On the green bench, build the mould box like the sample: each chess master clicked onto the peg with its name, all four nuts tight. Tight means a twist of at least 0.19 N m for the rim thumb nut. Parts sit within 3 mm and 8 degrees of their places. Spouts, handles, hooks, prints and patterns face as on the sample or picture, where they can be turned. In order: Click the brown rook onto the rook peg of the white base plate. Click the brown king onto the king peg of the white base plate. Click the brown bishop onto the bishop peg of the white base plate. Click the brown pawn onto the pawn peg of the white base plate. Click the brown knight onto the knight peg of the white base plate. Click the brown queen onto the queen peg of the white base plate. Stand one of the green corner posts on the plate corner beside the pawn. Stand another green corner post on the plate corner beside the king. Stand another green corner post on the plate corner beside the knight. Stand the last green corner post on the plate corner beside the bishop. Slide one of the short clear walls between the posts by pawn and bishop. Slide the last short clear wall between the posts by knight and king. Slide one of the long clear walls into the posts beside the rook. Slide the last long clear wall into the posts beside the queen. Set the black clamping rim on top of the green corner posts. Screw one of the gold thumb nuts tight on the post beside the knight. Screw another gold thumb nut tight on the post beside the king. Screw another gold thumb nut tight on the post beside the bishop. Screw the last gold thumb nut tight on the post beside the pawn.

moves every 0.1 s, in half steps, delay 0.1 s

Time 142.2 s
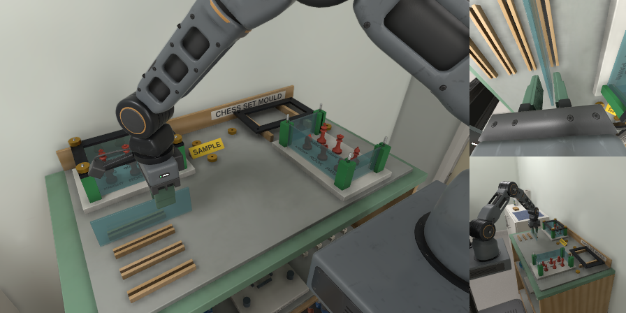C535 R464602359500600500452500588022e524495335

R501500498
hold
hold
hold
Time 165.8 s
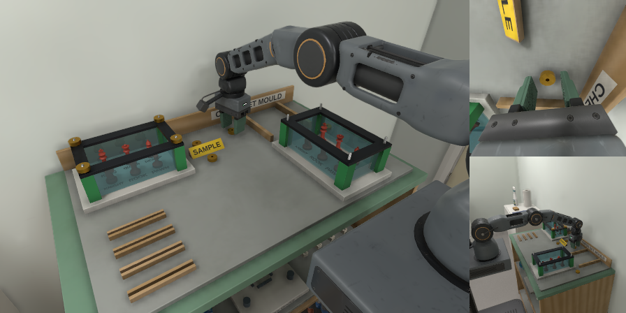C535 R500614447500600500429500570044e542536378

R500506500
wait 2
R500500500500500500460
R503500499500500500460
R503500499500500500460
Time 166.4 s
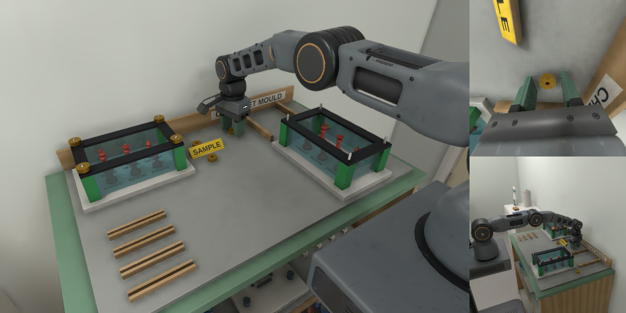C535 R500615447500600500429500570044e542536378

R500498500500500500460
hold
R500500500
hold
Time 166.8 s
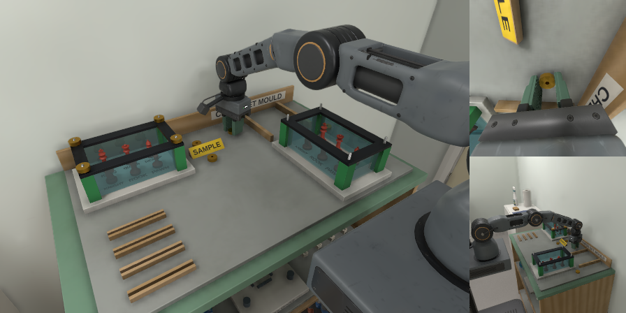C535 R500615447500600500429500570025e542536378

hold
R501486498500498500500
R501464498500492500500
R508436495500484500500
R519414488500474500500
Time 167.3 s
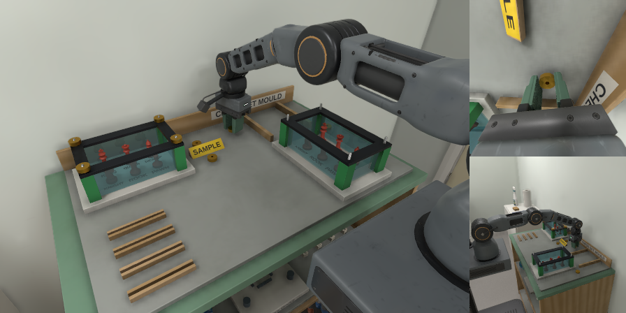C535 R500610446500600500426500567025e542529378

R533408480500466500500
R543422472500464500500
R550440468498464499500
R554454465498462499500
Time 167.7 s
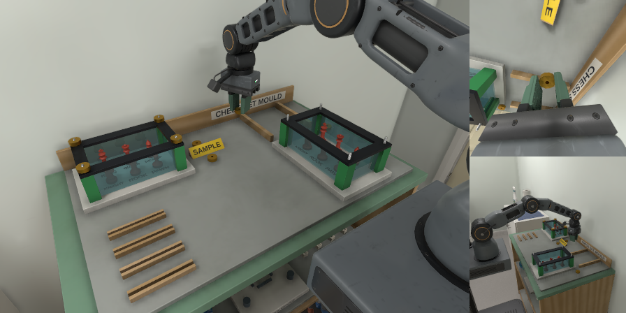C535 R508592441499600501411499546025e548506373

R556466466501462498500
R557474465501462498500
R557480465498462499500
R557486465498462499500
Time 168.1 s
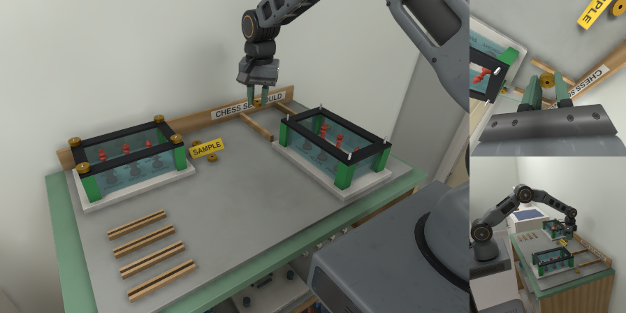C535 R520585434500600501402500518025e555492366

R556490466500464500500
R554492465500464500500
R549496469500468500500
R538500476498476499500
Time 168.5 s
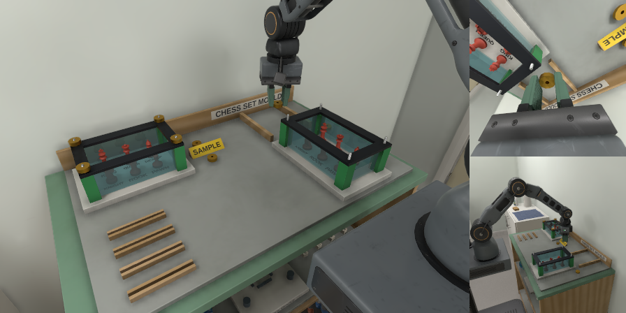C535 R532582426499600500400499491025e561484361

R523500486499484497500
hold
hold
hold
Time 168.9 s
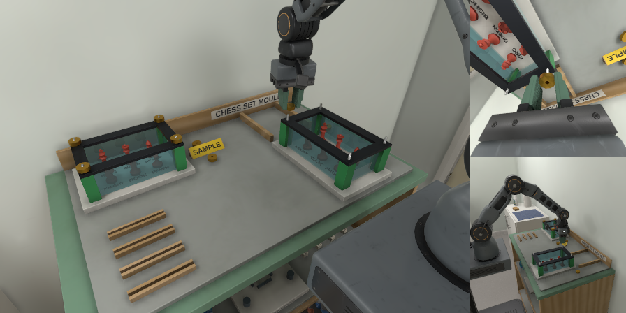C535 R536582423500600500402500481025e563482360

R499506502499500502500
R500512504
R500514504
R498514503497500501500
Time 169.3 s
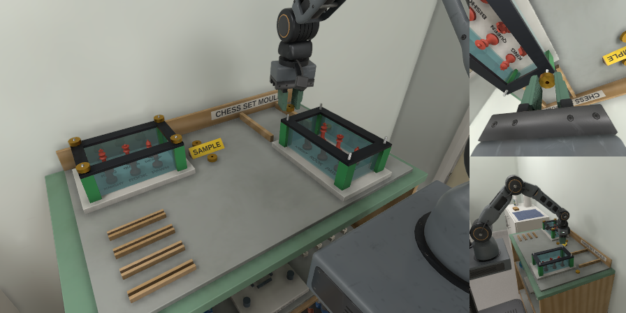C535 R536584424500600499402500481025e562483361

R499514502
R502512501
R501508498
R499510497
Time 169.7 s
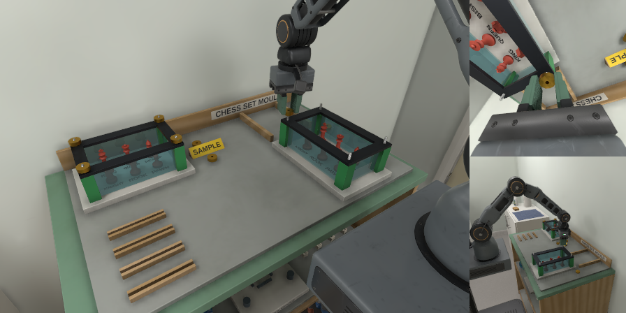C535 R536587424499600498402499481025e562485362

R499514497
R499516497
R498518499
hold
hold
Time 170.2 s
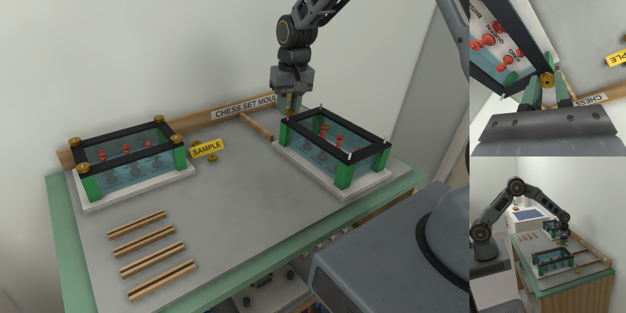C535 R536587424500600499402499481025e562485362

R499506497
R500498500
R499494502500500500500
R500494504
R500498504
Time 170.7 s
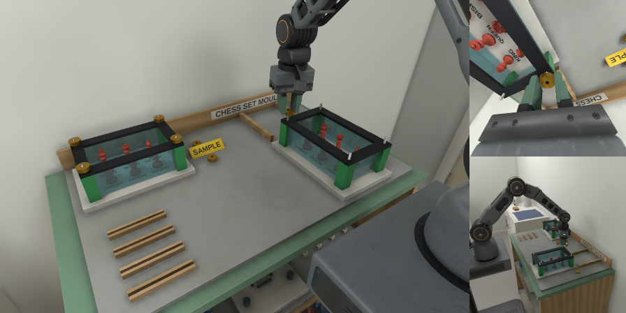C535 R536586424500600499402499481025e562485362

R501502503
R500504500
R499506497
R499508497
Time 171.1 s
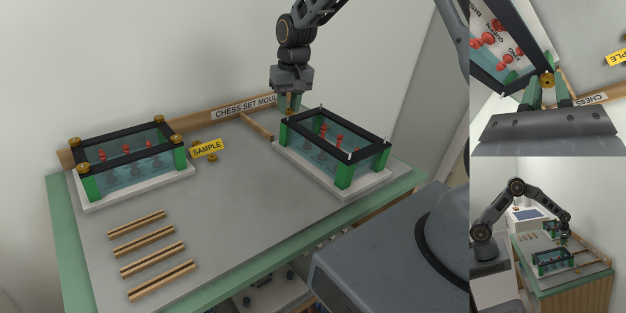C535 R536587425500600499402499481025e562485362

R500510500
hold
hold
hold
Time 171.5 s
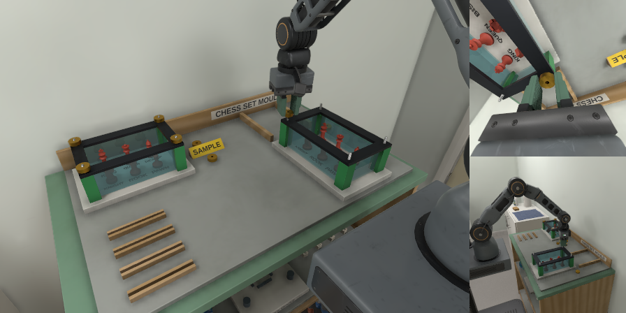C535 R536588425500600499402500481025e562486363

R500504500
R500508500
R500510500
R498508499
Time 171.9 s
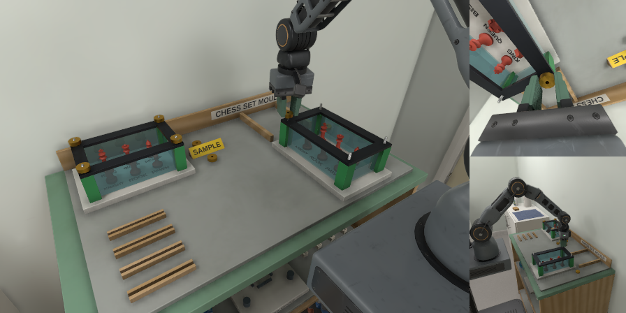C535 R536589425500600499402499481025e561486364

hold
R498500499
hold
hold
R498500499500548500507
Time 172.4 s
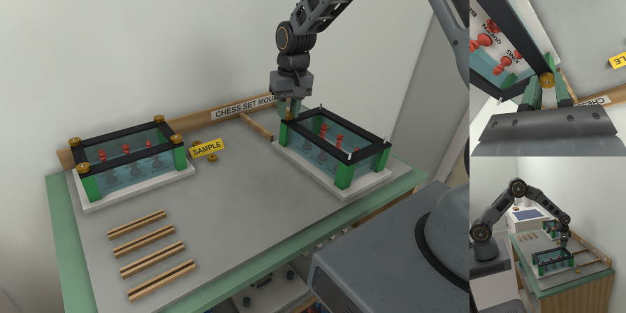C535 R536590425500600499402500481025e561486364

R498500499498594499500
R498500499498610499500
R496500500498610499500
R496500500498612499500
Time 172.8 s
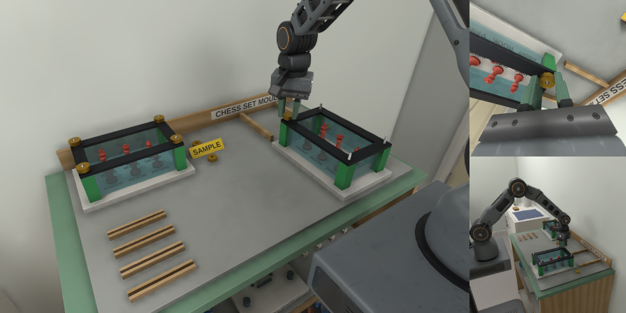C535 R536590424500600498415501553025e561486364

R494500501500612500500
R492500502500612500500
R491500504500612500500
R491500504500612500500
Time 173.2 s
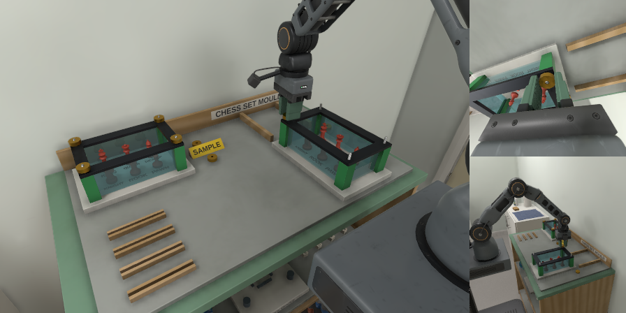C535 R537590424500600498483502599026e561486364

R490500505500612500500
R490500508502612501500
R490500508502612501500
R491500511502612501500
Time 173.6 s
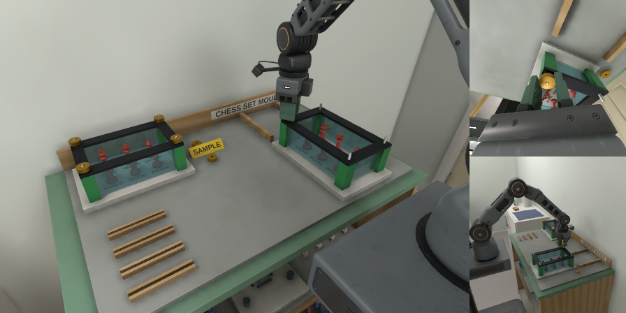C535 R537590423501600497562502579026e561486364

R491500511503612499500
R494500510503612499500
R495500511503614499500
R495500511503614499500
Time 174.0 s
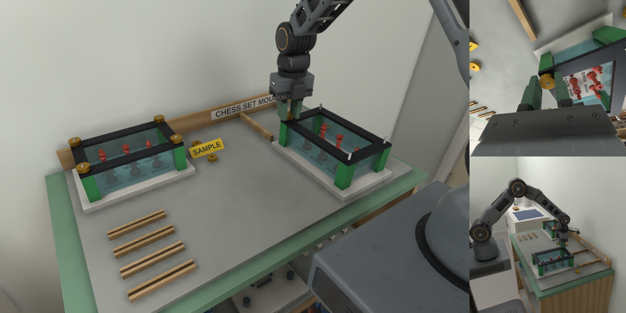C535 R536590423500600497600500506026e561487364

R497500512503612499500
R498500511503612499500
R498500511503612499500
R500500512503612499500
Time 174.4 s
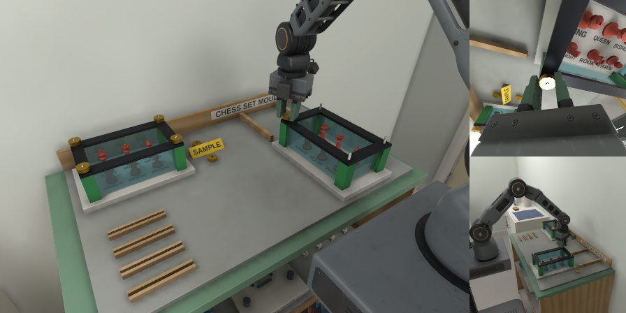C535 R536590423500600497571498430025e561487364

R501500510501612498500
R501500510501612498500
R501500510501612498500
R502500508501612498500
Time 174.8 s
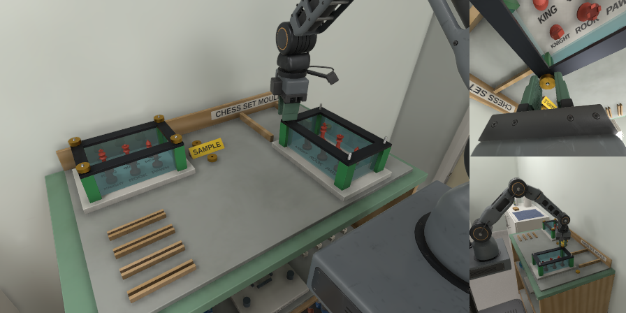C535 R536590424499600498496498400025e561487364

R500500507501612498500
R500500507499612497500
R500500504499604497500
R500500504501564498500
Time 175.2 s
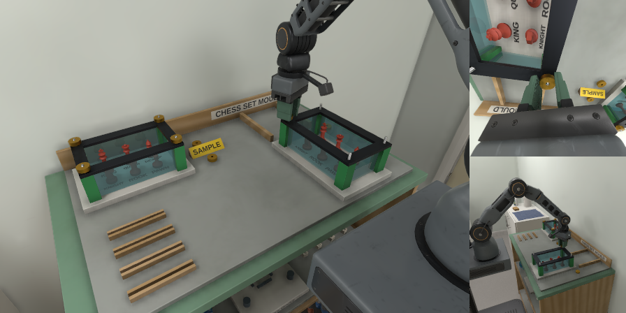C535 R536590424499600498424498435025e561487364

R500500504503524499500
hold
hold
R500500504501500498510
R500500504501500498509
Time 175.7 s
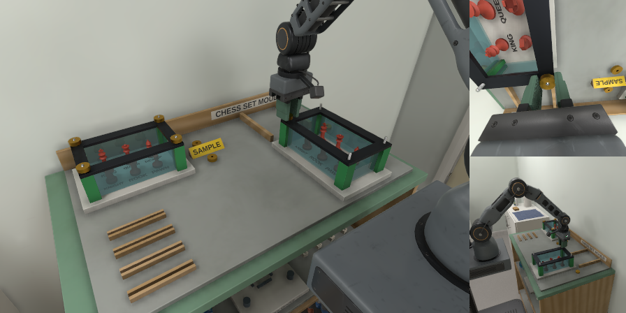C535 R536590424499600498418498443025e561487364

hold
hold
R500500500502492501500
R500500500502454501500
